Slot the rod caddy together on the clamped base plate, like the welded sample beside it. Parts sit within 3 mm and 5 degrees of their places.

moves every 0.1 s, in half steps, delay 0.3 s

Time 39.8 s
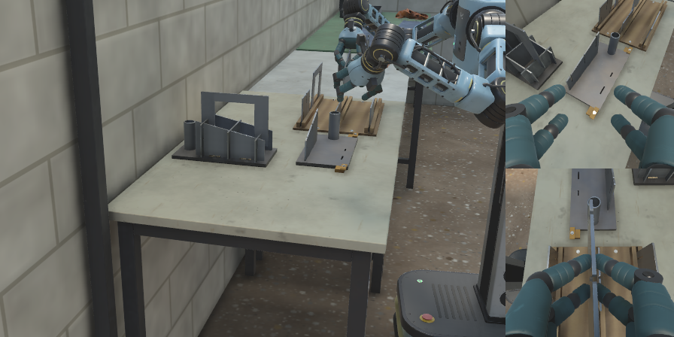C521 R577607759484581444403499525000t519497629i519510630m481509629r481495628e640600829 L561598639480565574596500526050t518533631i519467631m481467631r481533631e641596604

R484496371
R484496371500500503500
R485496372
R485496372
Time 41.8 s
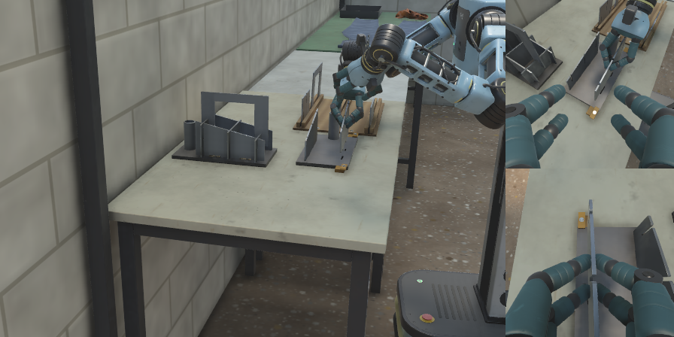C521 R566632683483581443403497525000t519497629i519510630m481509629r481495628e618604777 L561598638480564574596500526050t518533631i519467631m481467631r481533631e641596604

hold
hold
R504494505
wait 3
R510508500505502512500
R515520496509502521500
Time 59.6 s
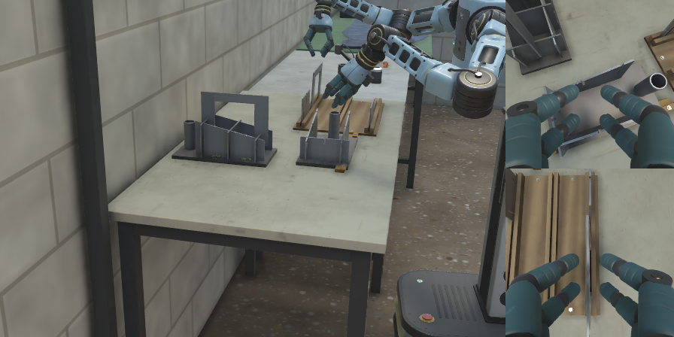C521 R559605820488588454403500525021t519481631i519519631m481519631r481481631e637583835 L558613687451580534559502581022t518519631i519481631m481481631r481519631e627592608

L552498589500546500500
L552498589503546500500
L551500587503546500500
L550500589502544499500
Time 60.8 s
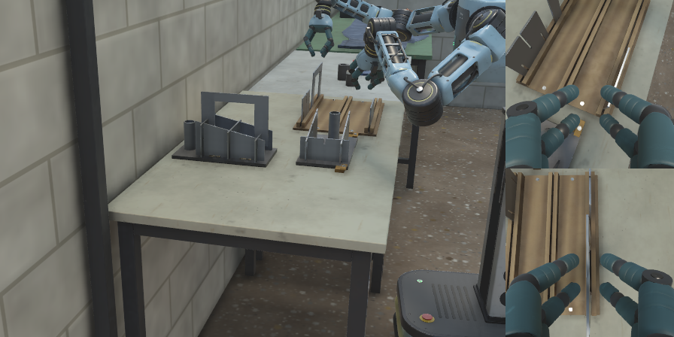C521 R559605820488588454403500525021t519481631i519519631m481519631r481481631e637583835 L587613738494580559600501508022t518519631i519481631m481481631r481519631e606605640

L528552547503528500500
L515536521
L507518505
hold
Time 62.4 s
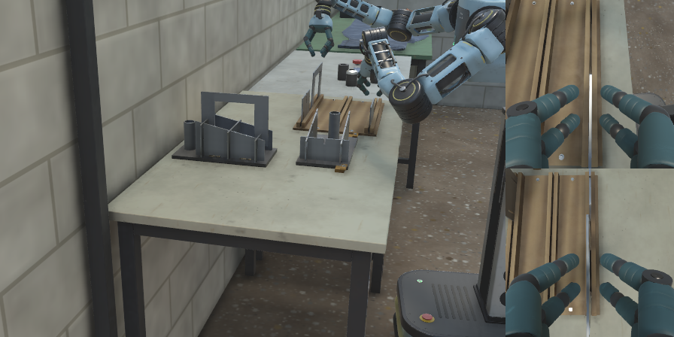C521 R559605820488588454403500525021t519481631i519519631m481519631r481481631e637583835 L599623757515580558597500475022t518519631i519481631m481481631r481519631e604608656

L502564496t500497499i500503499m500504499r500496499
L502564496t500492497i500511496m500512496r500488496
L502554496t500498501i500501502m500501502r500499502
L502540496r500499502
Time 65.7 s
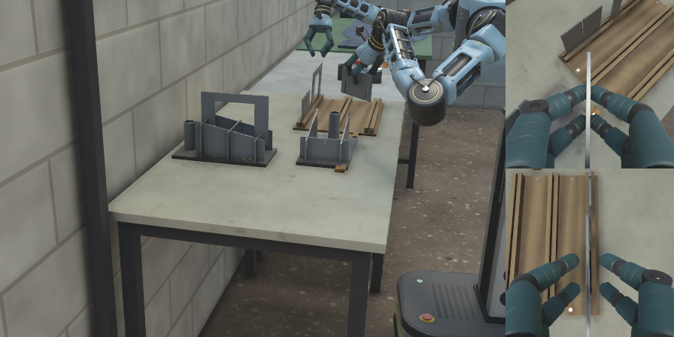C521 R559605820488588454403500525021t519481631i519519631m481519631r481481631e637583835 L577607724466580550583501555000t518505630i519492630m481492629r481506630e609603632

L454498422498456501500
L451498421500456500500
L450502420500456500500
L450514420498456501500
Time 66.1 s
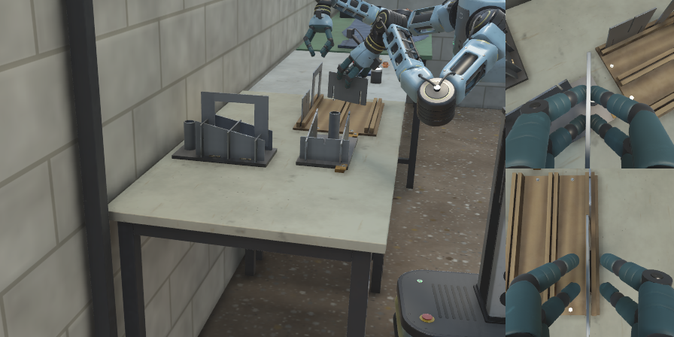C521 R559605820488588454403500525021t519481631i519519631m481519631r481481631e637583835 L568607710453580538565502576000t518505630i519492630m481492629r481506630e613601625

L452528423498458501500
L465538441498466501500
L480538462498476501500t500479486i500536472
L493526482
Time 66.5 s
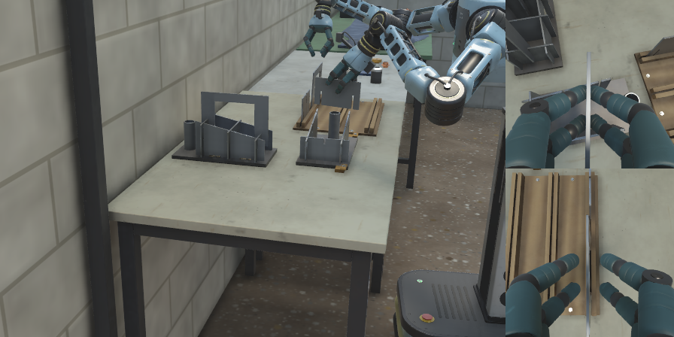C521 R559605820488588454403500525021t519481631i519519631m481519631r481481631e637583835 L558608695445580524542501591000t518505630i519492630m481492629r481506630e616599620

hold
L503502497
hold
hold
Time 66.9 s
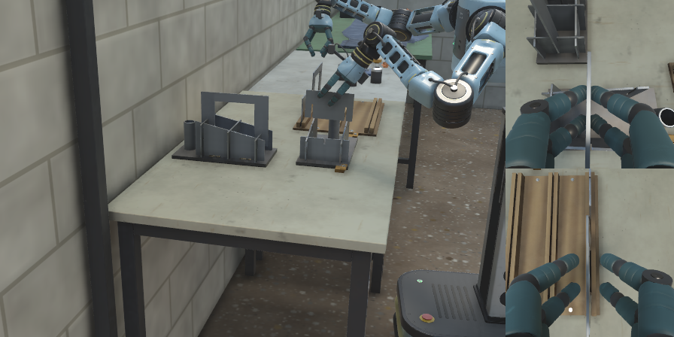C521 R559605820488588454403500525021t519481631i519519631m481519631r481481631e637583835 L552614687441580514526502597000t518506630i519492630m481492629r481506630e620600618

hold
hold
L504498502
hold
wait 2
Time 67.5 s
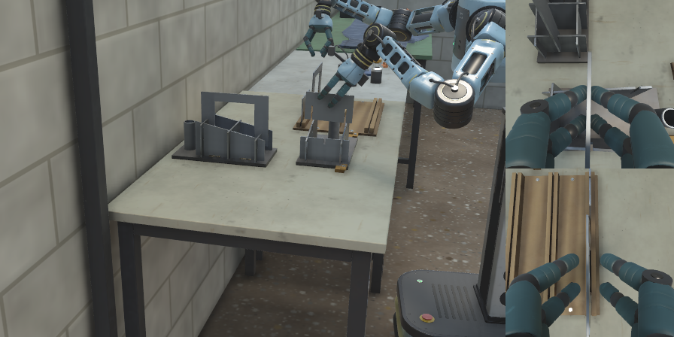C521 R559605820488588454403500525021t519481631i519519631m481519631r481481631e637583835 L552615687441580514526502597000t518506630i519492630m481492629r481506630e620600617

L503508500502496499500
L504522502e501504502
L504534502500496497500e506506498
L503540500
L503542497
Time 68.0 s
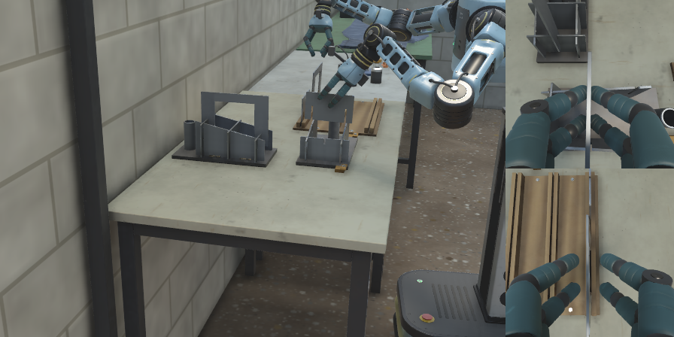C521 R559605820488588454403500525021t519481631i519519631m481519631r481481631e637583835 L552616687441580514525502597000t518506630i519492630m481492629r481506630e620600618

L504542499
L504534499
L504524499
L502516499
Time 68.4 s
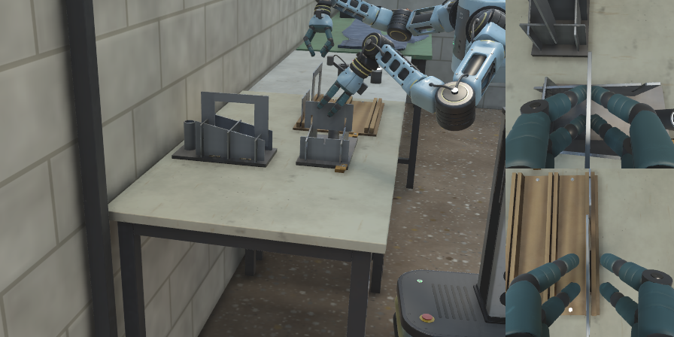C521 R559605820488588454403500525021t519481631i519519631m481519631r481481631e637583835 L552623687442580513523502597000t518506630i519492630m481492629r481506630e622602617

L502512499
hold
hold
hold
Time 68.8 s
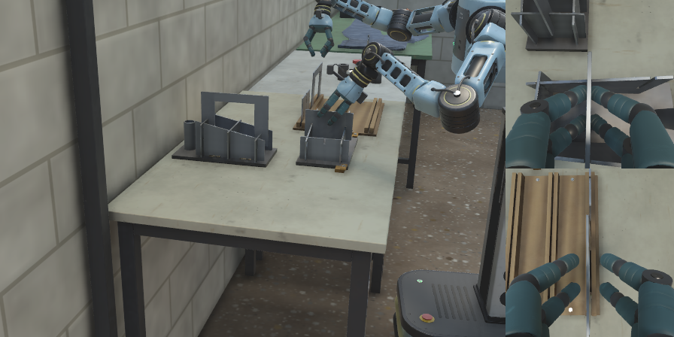C521 R559605820488588454403500525021t519481631i519519631m481519631r481481631e637583835 L553629687442580513524502597000t518506630i519492630m481492629r481506630e624603617

L503514500
L502528499
L503538497
L502536499
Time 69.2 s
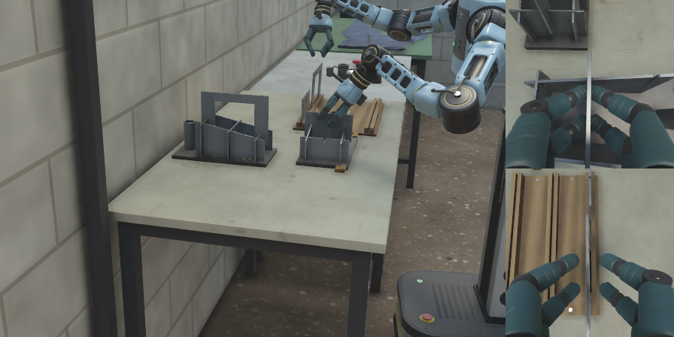C521 R559605820488588454403500525021t519481631i519519631m481519631r481481631e637583835 L552630687442580513524502597000t518506630i519492630m481492629r481506630e624603617

L502530499
L502522499502500499500t500484490i500528481m500524485r500474482
Lt500494497i500511495m500509496r500490495
L502500499500500500500t500501500i500499500m500499500r500501500
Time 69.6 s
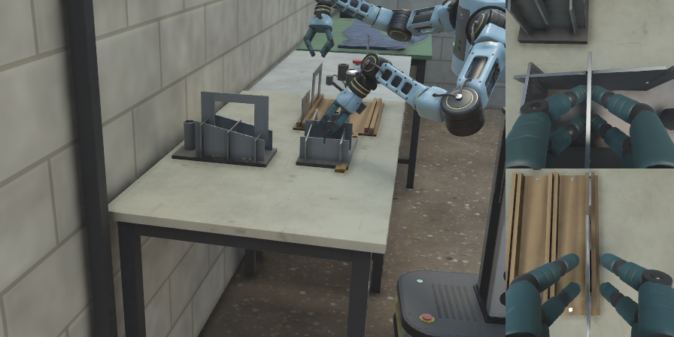C521 R559605820488588454403500525021t519481631i519519631m481519631r481481631e637583835 L552637687442580513524502597000t518506630i519492630m481492629r481506630e626605617

Lt500503500i500497500m500497500r500503500
Lt500504500i500495500m500495500r500505500
Lt500510501i500490500m500489501r500512500
Lt500510501
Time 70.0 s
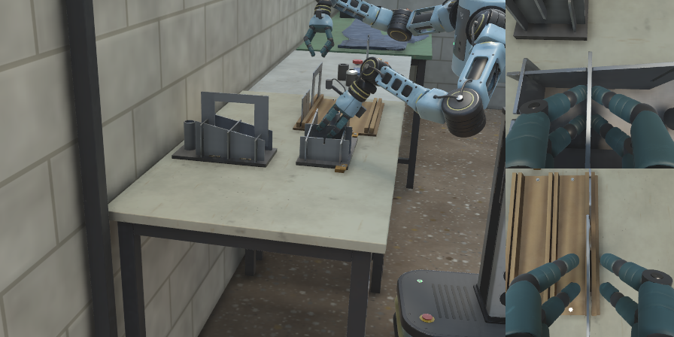C521 R559605820488588454403500525021t519481631i519519631m481519631r481481631e637583835 L552638687442581513524501597001t518508630i519491631m481490629r481507631e627605617

Lt500507501i500494501m500495502r500507501
L503494497m500499501
L502468499r500501500
L501438502500502500500e479482499
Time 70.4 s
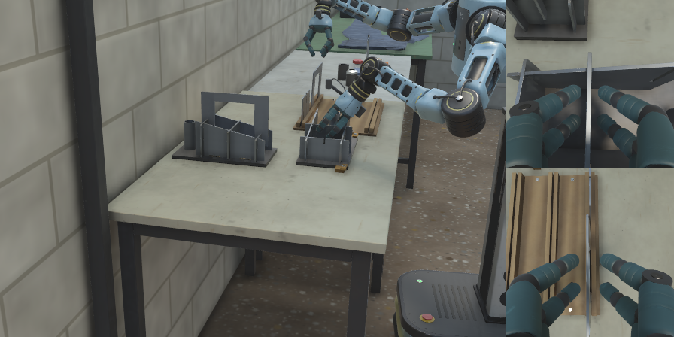C521 R559605820488588454403500525021t519481631i519519631m481519631r481481631e637583835 L552638687442581513524502597019t518518631i519482631m481481630r481518631e626606617

L500412510500512500500
L499402521500526500500
L497410541500536500500
L496424558500542500500
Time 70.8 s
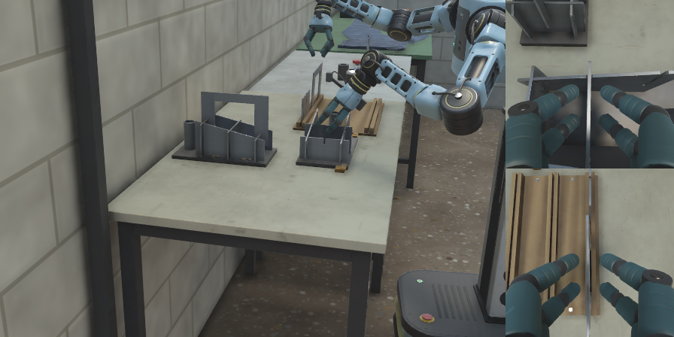C521 R559605820488588454403500525021t519481631i519519631m481519631r481481631e637583835 L552631688442581513524502597022t518519631i519481631m481481631r481519631e625604617

L494444572503544500500
L494460580503544500500
L495476582503544500500
L495486582500544500500
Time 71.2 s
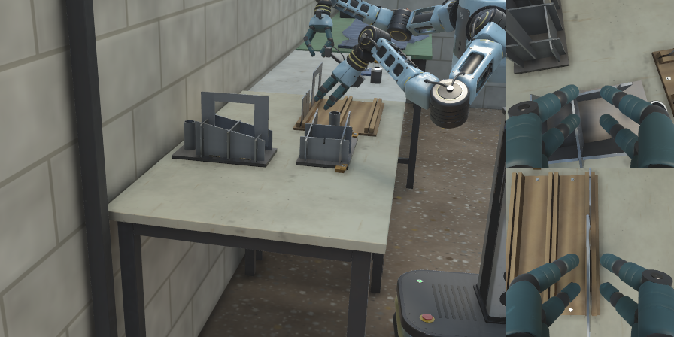C521 R559605820488588454403500525021t519481631i519519631m481519631r481481631e637583835 L552616696447581525545502589022t518519631i519481631m481481631r481519631e618601620

L495494582501546502500
L495498582501546502500
L494498580503544500500
L492498579503544500500
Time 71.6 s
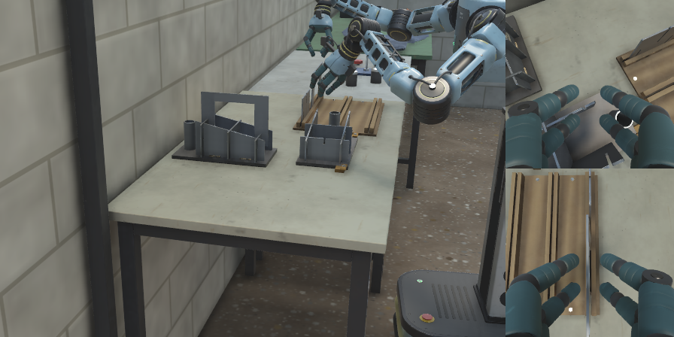C521 R559605820488588454403500525021t519481631i519519631m481519631r481481631e637583835 L551612711456581539568501573022t518519631i519481631m481481631r481519631e610601629

L492498579503544500500
L492498579501544502500
L494500580501544502500
L494500580501544502500
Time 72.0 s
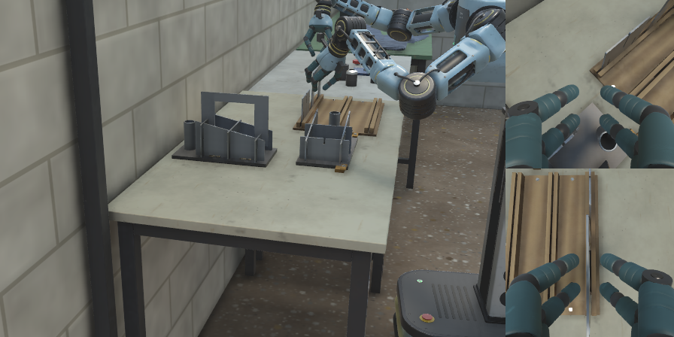C521 R559605820488588454403500525021t519481631i519519631m481519631r481481631e637583835 L549612727469581551586501551022t518519631i519481631m481481631r481519631e604601639

L493500583503544500500
L492498584502542499500
L491498587502542499500
L490502589501544502500
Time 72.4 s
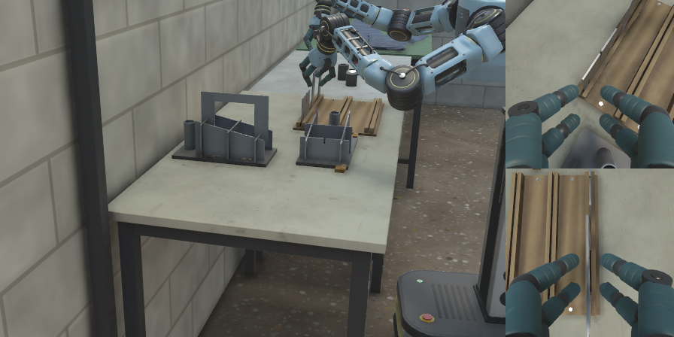C521 R559605820488588454403500525021t519481631i519519631m481519631r481481631e637583835 L548612742485580558597501525022t518519631i519481631m481481631r481519631e598598651

L491512590501544502500
L493524586501542502500
L495534569501534502500
L497538547501526502500
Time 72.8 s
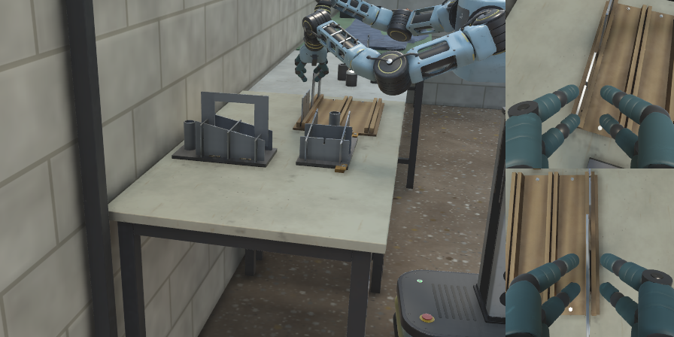C521 R559605820488588454403500525021t519481631i519519631m481519631r481481631e637583835 L547612759502580560600500497022t518519631i519481631m481481631r481519631e594592667

L499528521501516502500
L501516504
hold
hold
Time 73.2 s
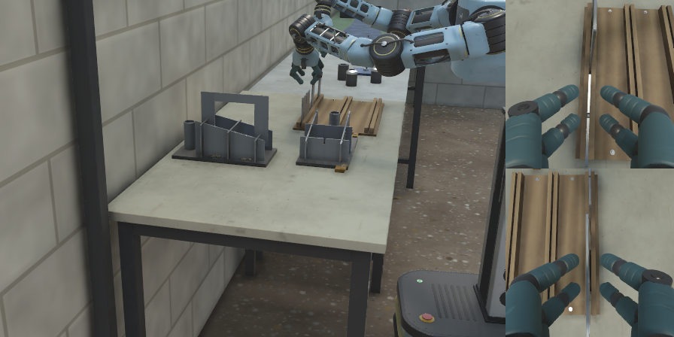C521 R559605820488588454403500525021t519481631i519519631m481519631r481481631e637583835 L546618771515580558597500476022t518519631i519481631m481481631r481519631e594584686

hold
L503498497
hold
hold
L503498495
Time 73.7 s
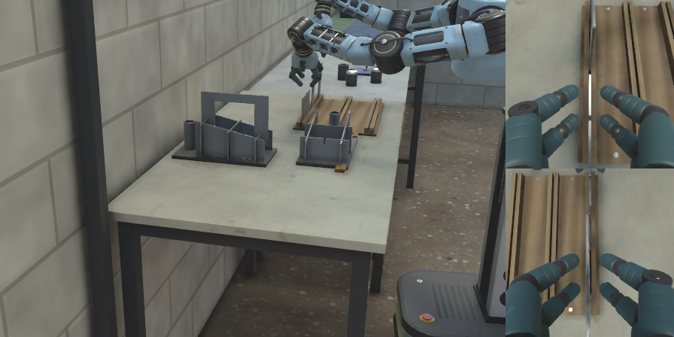C521 R559605820488588454403500525021t519481631i519519631m481519631r481481631e637583835 L546619771515580558597500474022t518519631i519481631m481481631r481519631e595582688

hold
hold
L505498496
hold
hold
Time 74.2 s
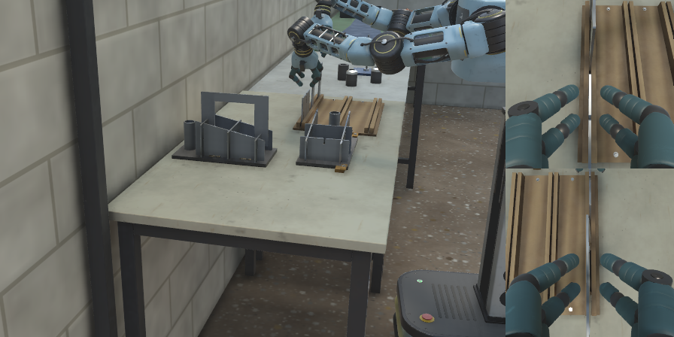C521 R559605820488588454403500525021t519481631i519519631m481519631r481481631e637583835 L546619771515580558597500474022t518519631i519481631m481481631r481519631e595582688

L505524496t500498499i500505498m500503499r500497499
L505548496t500492497i500513495m500512496r500488496
L503564497t500497499i500506498m500504499r500496499
L503562497t500492498i500512496m500512496r500488496
L503552497t500499502i500499502m500500502r500500502
L505538496i500499503
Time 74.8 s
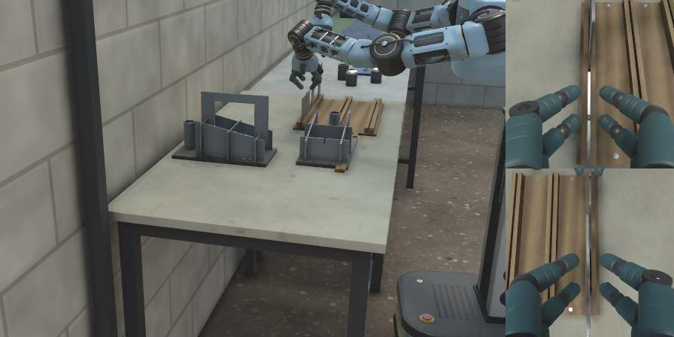C521 R559605820488588454403500525021t519481631i519519631m481519631r481481631e637583835 L546623771515580558597500474015t518516630i519485630m481484630r481516630e595584688

L503524495t500499502i500498503m500494503r500506503
Lt500497501i500496502
L503502497t500495500
Lt500495500i500497500m500498500
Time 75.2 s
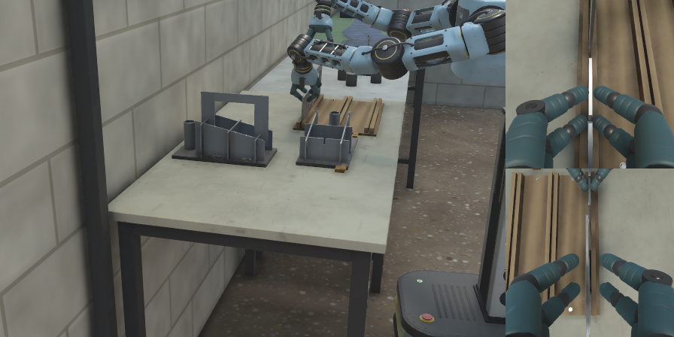C521 R559605820488588454403500525021t519481631i519519631m481519631r481481631e637583835 L546633771516580558597500474006t518512630i519490629m481489630r481511630e597587690

Li500502500m500501500r500499500
Lt500491495i500517493m500516493r500484493
Lt501482489i500531483m500530484r500470484
Lt501476483i500537473m500536475r500464475
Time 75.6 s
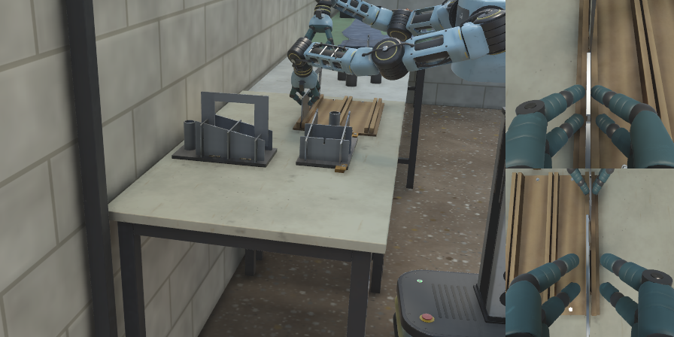C521 R559605820488588454403500525021t519481631i519519631m481519631r481481631e637583835 L546635771515580558597500474005t518508631i519487631m481485631r481515631e597587690

Lt500476484i500535475m500531478r500471480
Lt500477485m500531479
hold
hold
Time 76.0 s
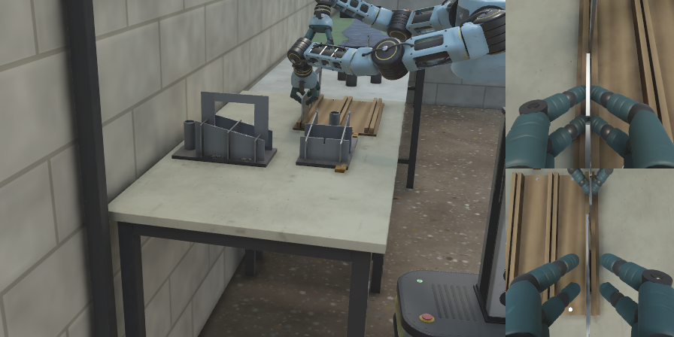C521 R559605820488588454403500525021t519481631i519519631m481519631r481481631e637583835 L546635771515580558597500474000t519505630i519491630m481492629r481506628e597587690

L505494493
hold
hold
hold
hold
